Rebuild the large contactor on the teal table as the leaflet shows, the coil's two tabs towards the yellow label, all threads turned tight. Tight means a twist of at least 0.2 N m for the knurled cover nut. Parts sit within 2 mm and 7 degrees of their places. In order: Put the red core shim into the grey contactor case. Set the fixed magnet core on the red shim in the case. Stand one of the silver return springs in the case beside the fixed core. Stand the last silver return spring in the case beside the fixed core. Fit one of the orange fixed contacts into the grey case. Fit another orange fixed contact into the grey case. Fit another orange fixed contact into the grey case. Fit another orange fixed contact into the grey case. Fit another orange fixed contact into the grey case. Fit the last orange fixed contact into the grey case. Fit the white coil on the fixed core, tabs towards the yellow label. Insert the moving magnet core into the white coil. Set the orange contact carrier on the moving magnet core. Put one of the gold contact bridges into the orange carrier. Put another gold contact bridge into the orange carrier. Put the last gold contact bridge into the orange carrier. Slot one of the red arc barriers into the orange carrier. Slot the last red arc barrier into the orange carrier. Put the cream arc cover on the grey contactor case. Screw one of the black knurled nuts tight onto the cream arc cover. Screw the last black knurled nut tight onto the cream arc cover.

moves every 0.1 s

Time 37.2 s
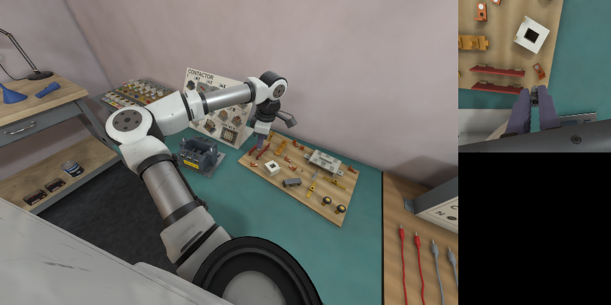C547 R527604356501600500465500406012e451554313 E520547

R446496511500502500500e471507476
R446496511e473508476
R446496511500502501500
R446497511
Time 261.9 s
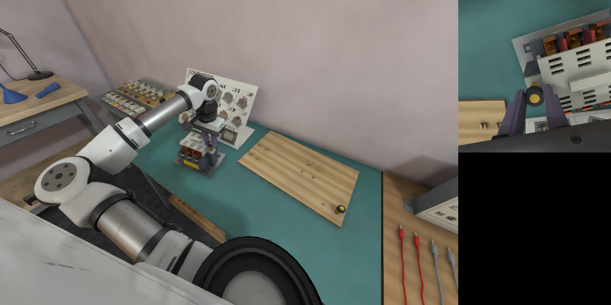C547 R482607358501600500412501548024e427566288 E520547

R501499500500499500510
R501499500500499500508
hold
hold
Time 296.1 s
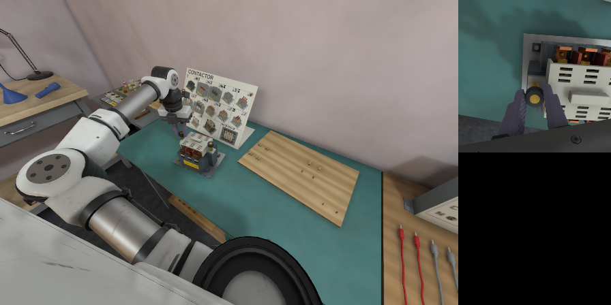C547 R450607374501600500597499475024e427559287 E520547

R501499499500561500500
R501499499500561500500
R501499499500561500500
R500499499500561500500
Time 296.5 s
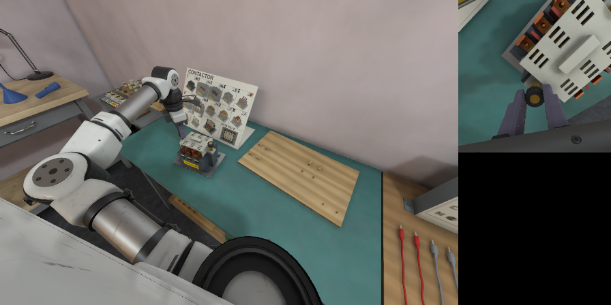C547 R450607374501600500542500409024e427562287 E520547

R500499499500561500500
R500499500500561500500
R500499500500561500500
R500499500500560500500
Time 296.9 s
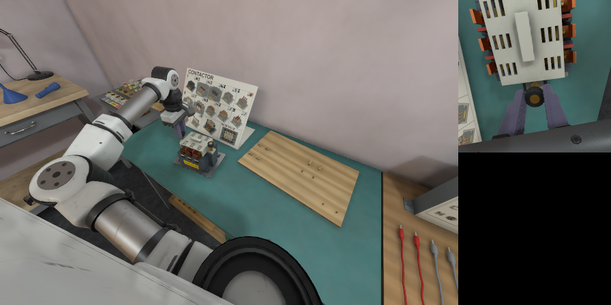C547 R450607374501600500465501406024e427565288 E520547

R500499500500560500500
R501499501500561500500
R501499501500561500500
R501499501500557500500
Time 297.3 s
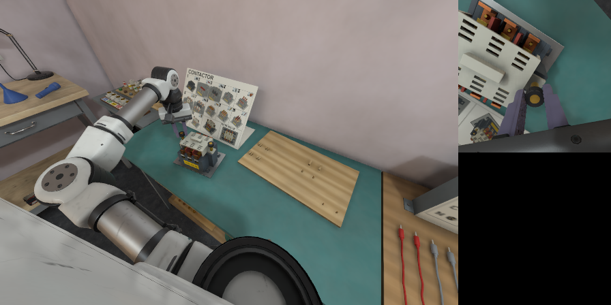C547 R450607374501600500402501478024e427567288 E520547

R501499501500536500500
R501499501500514500500
hold
hold
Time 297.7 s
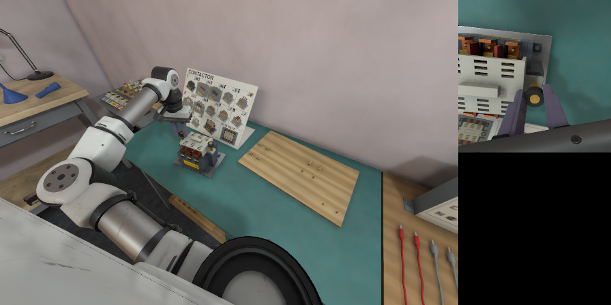C547 R450607374501600499401501511024e427567288 E520547

R500500500500500500500
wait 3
R501500500500500500510
R501500500500500500509
hold
hold
R500500500
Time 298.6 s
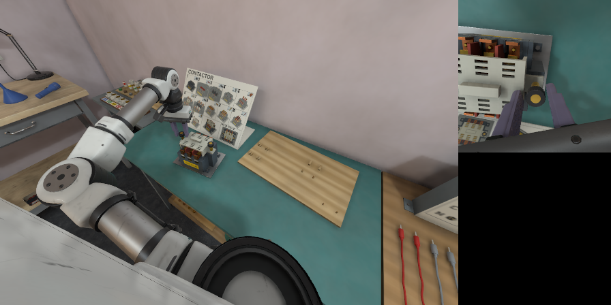C547 R450607374501600499401501511033e427567288 E520547

hold
R499500500500498500500
R500499501500479500500
R501499501501456500500
R501499501500443500500
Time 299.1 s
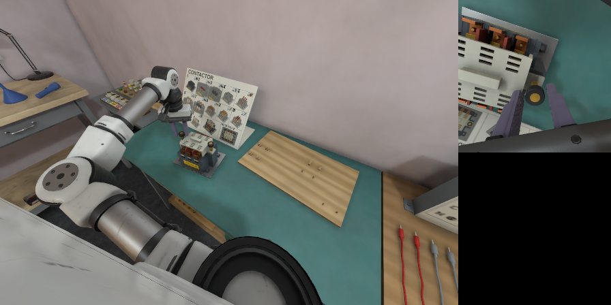C547 R450606374501600500402501480033e427566288 E520547

R500500500500440500500
R501500500500439500500
R500500500500439500500
R500500500500439500500
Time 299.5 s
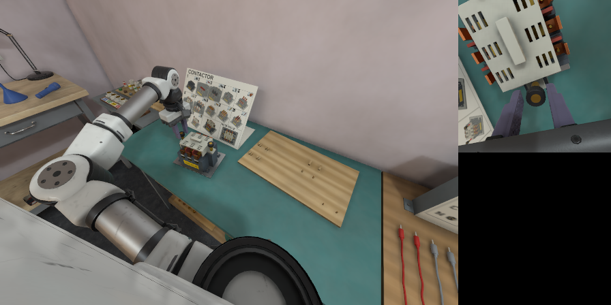C547 R450606374501600500454500411033e427564288 E520547

R500500500500439500500
R500500499500440500500
R500500500500440500500
R500500500500439500500
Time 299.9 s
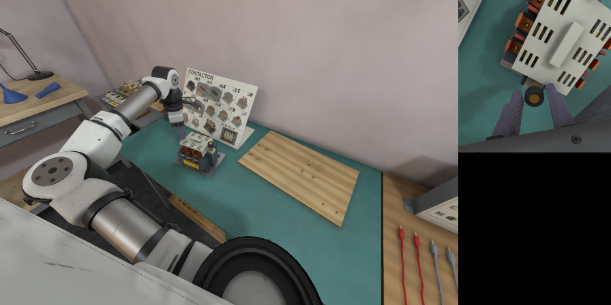C547 R450606374501600500539500408033e427561287 E520547

R500500500500439500500
R499500500500440500500
R499500500500440500500
R500500500500439500500
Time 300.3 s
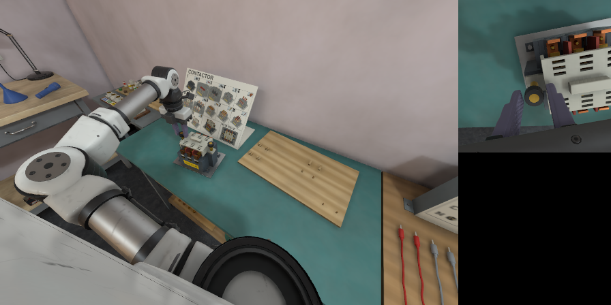C547 R450607374501600500596499472033e428558287 E520547

R500500500500439500500
R500500500500440500500
R500499500500440500500
R500500500500439500500
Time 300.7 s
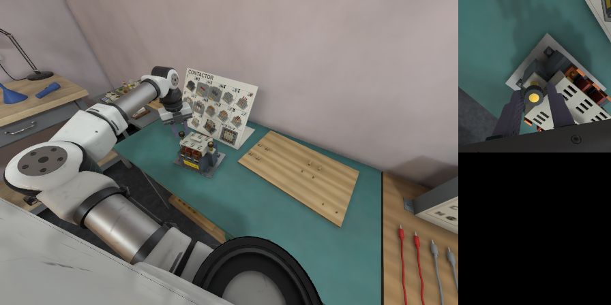C547 R450606374501600500582499557033e429554286 E520547

R499500499500439500500
R500500499500439500500
R500499500500440501500
R500500500500440500500
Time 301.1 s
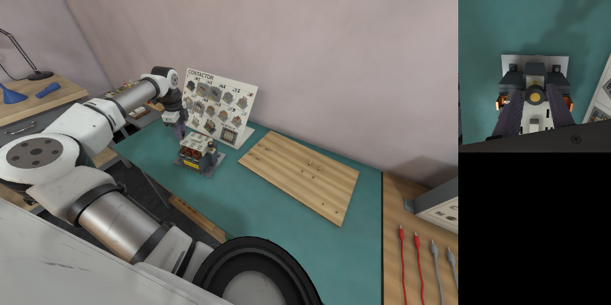C547 R450606374501600500508500600033e430548286 E520547

R500500500500439500500e499502500
R500500500500439500500
R500501500500441500500
R500500500500460500500
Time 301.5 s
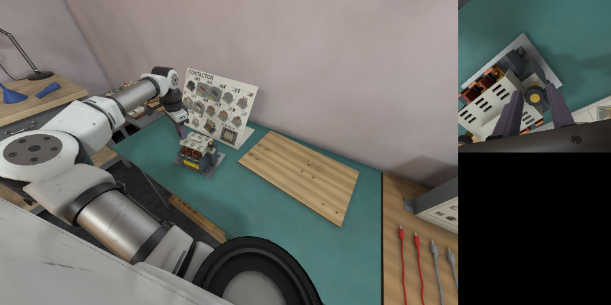C547 R450607374501600500428500569033e431547285 E520547

R500499500500483500500
hold
hold
R500500500500500500479
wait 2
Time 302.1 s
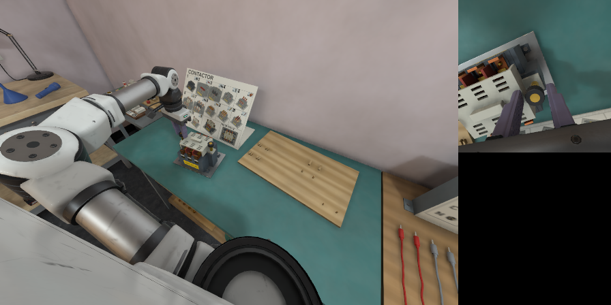C547 R450606374501600500418500557033e431546285 E520547

hold
hold
hold
R500500500500502500500
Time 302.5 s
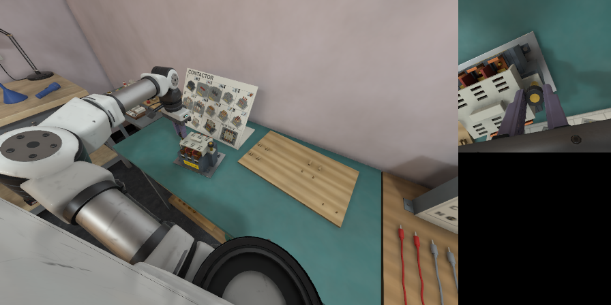C547 R450606374501600500418500558024e431546285 E520547

R500500500500520500500e497508501
R501500500500543500500
R501500500500557500500
R501500500500561500500
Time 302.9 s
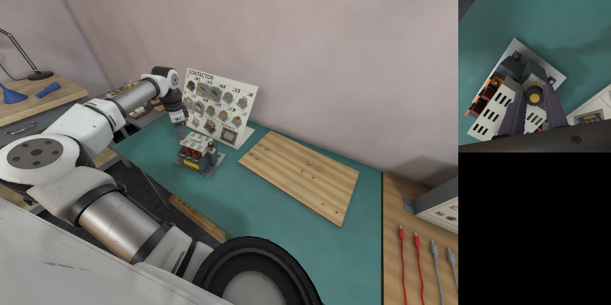C547 R450606374501600500468500595024e430550286 E520547

R501500500500561500500
R501500500500560500500
R501500500500560500500
R501500499500561500500
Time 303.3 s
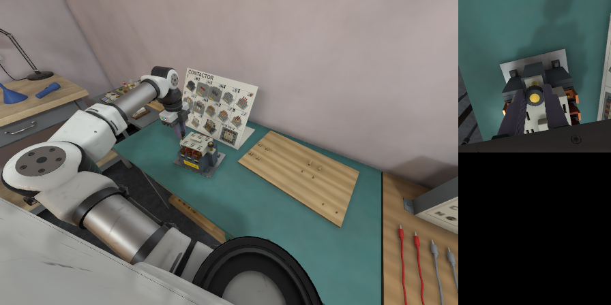C547 R450607374501600500543499590024e429554286 E520547

R501500499500561500500
R501500499500561500500
R501500499500561500500e498513503
R501500499499561500500
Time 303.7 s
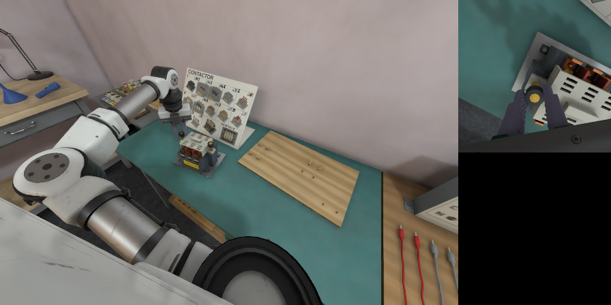C547 R450606374501600500597499523024e428558287 E520547

R501500499500561500500
R501500499500561500500
R501500499500560500500
R501500499500560500500
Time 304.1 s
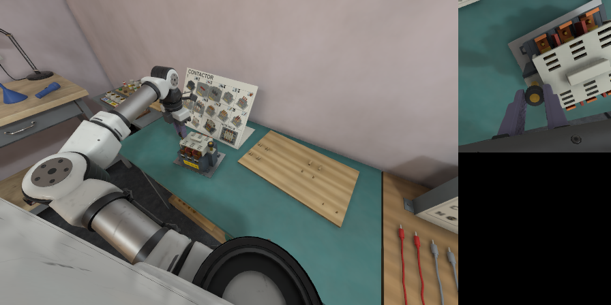C547 R450606374501600500579499439024e427562287 E520547

R501500500500561500500
R501500500500561500500
R501500500500561500500
R501499500500561500500
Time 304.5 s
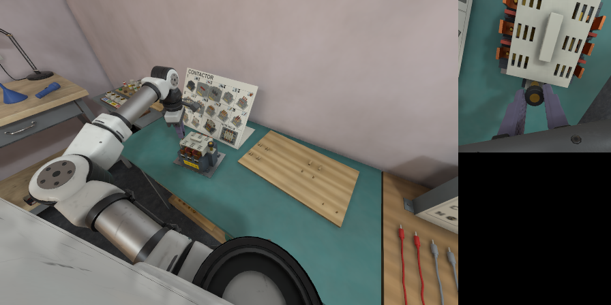C547 R450606374501600500492500400024e427564288 E520547

R501499500500561500500
R501499500500561500500
R501499500500560500500
R501499500500560500500
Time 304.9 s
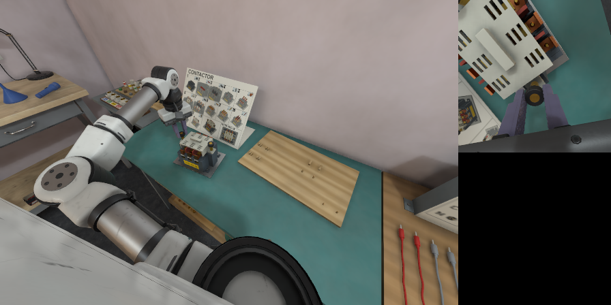C547 R450606374501600500418501443024e427566288 E520547

R501499501500561500500
R501499501501560500500
R501499501501541500500
R501499501500517500500
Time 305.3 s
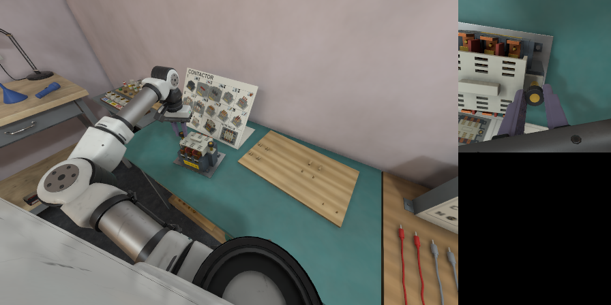C547 R450607374501600500400501509024e427567289 E520547

hold
hold
R500500500500500500500
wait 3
R500500500500500500510
R500500500500500500509
hold
hold
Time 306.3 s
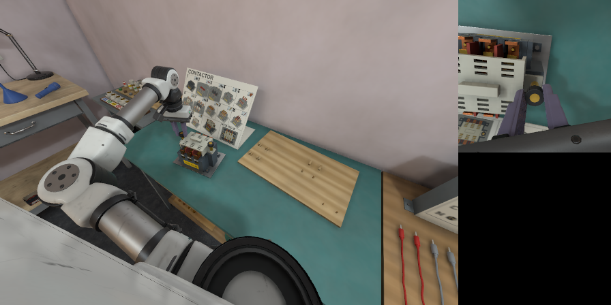C547 R450607374501600499401501510024e427567289 E520547

hold
hold
R500500500500499500500
R501500500500484500500
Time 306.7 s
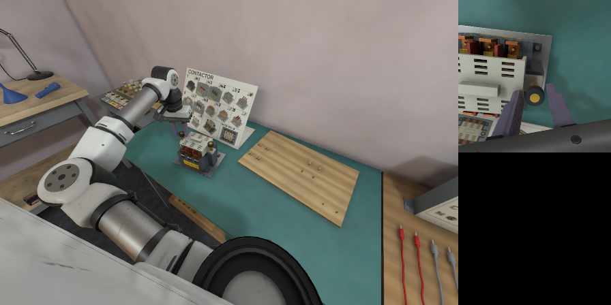C547 R450607374501600499400501507033e427567289 E520547

R501499501501461500500
R501499501501446500500
R500500500500441500500
R500500499499440500500
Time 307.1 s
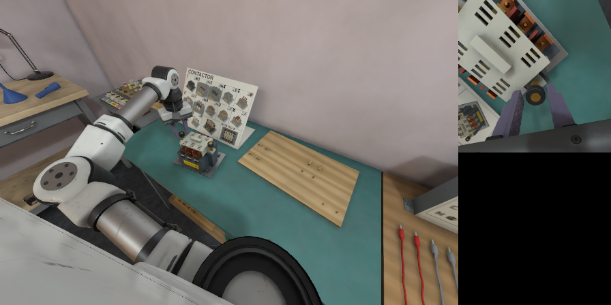C547 R450606374501600500424501435033e427566288 E520547

R500500500500440500500
R500500500500440500500
R500500500500440500500
R500500500500440500500
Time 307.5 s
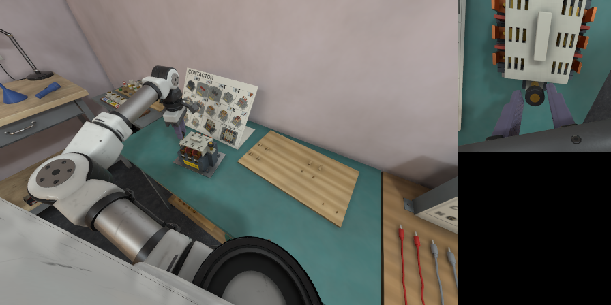C547 R450606374501600500501500400033e427563288 E520547

R500500500500440500500
R500500500500440500500
R500500500501440500500
R500500500501440500500
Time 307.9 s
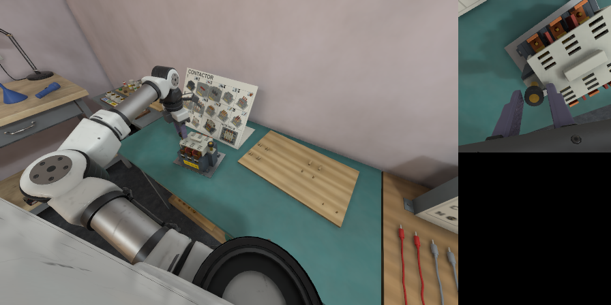C547 R450606374501600500578499437033e427560287 E520547

R500500500500440500500
R500500500500440500500
R500500500500440500500
R499500499500440500500
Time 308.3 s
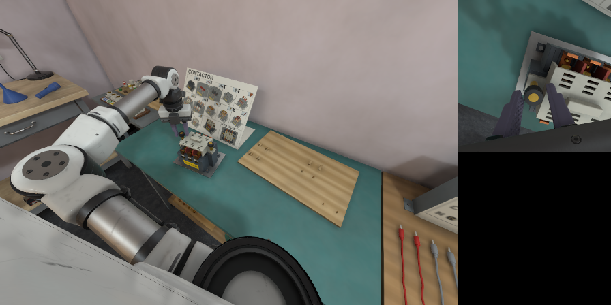C547 R450606374501600500598499520033e428557287 E520547

R499500499500440500500
R500500500500440500500
R500500500500440500500
R500500500500440500500
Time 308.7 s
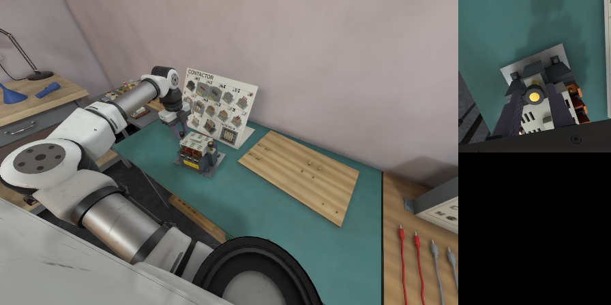C547 R450606374501600500547500588033e429553286 E520547

R500500500500440500500
R500499500500440500500
R500500500500440500500
R500500500500455500500e502494499
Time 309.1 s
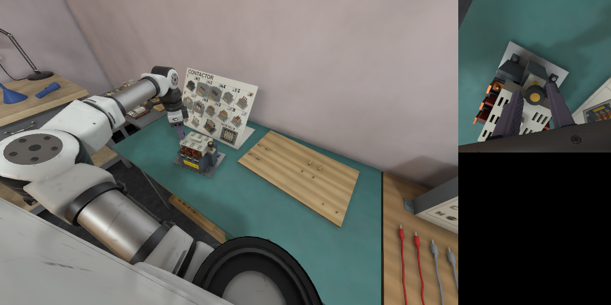C547 R450606374501600500464500593033e431547286 E520547

R500500500500479500500
hold
hold
R500500500500500500480
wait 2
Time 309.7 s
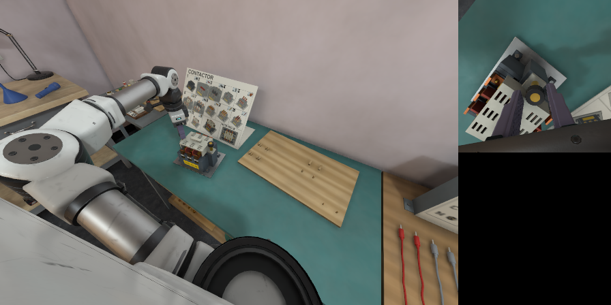C547 R450606374501600500455500589033e431547285 E520547

hold
hold
hold
hold
R500500499500514500500
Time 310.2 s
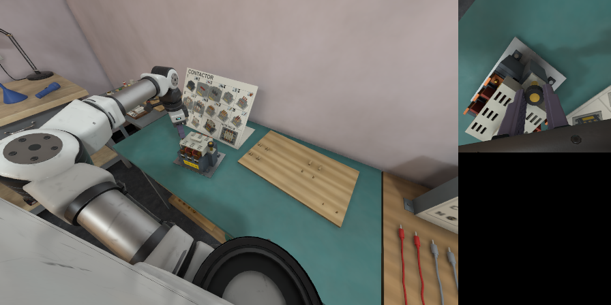C547 R450606374501600500455500589024e431547285 E520547

R500500499500535500500
R500500499500549500500
R501500499500554500500
R501500500500554500500
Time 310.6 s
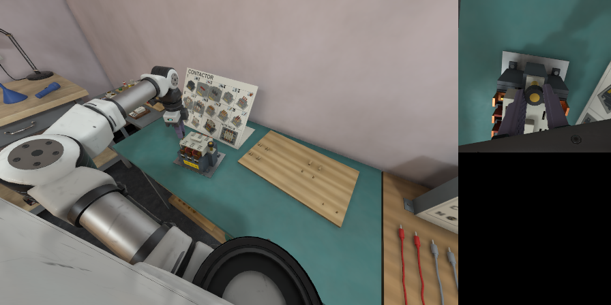C547 R450606374501600500515500599024e430550286 E520547

R501500500500554500500
R501500499500554500500
R501500499500554500500
R501500499500554500500
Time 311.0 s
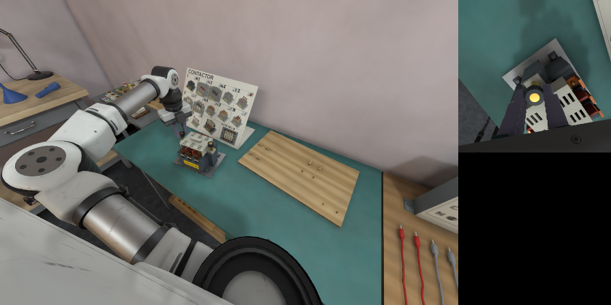C547 R450606374501600500581499559024e428554286 E520547

R501500499500554500500
R501499500500554500500
R501499500499554500500
R501499500500554500500
